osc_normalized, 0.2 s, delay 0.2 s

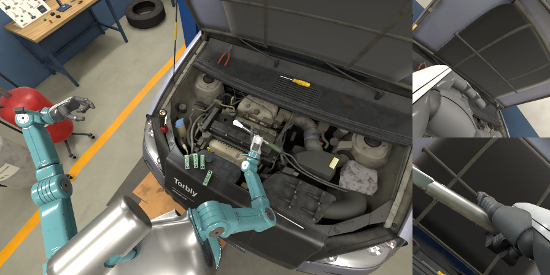R 393 -681 1028, 64 -71 -31, 21 -23 95, 0, tips 64 97 78, 23 41 59, 5 42 52. L 532 39 1459, -73 -68 -1, -68 73 0, 25, tips 15 -19 124, 15 -74 125, 6 -43 74. Base. Camera -33 -241 2006, 46 -13 -88, -38 -92 -7

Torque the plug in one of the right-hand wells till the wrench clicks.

[-0.002, -0.010, -0.005, -0.013, 0.026, -0.014, 1.00, 0.000, 0.000, 0.000, 0.000, 0.000, 0.000, 0.000, 0.000, 0.000, 0.000, 0.000, 0.000, 0.000, 0.000, 0.000, 0.48, 0.000, 0.000, 0.000, 0.000, 0.000, 0.000, 0.000, 0.000, 0.000, 0.000, 0.000, 0.000]
